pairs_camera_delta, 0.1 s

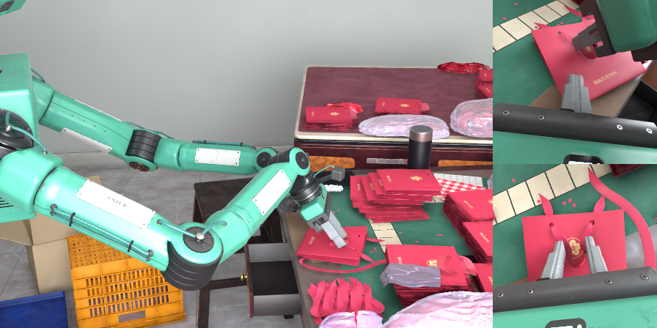R 214 168 1547, 58 78 22, -18 39 -90, 30. L 174 149 1620, 54 73 -41, -78 26 -57, 0. Camera 1549, -2 -92 -39

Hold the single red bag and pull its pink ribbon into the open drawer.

R: position x=+1 y=+0 z=+0 rotation rx=+0.0 ry=-0.1 rz=+0.1 grip=+1 | L: position x=+0 y=+3 z=+1 rotation rx=+0.3 ry=-0.1 rz=+0.2 grip=+1
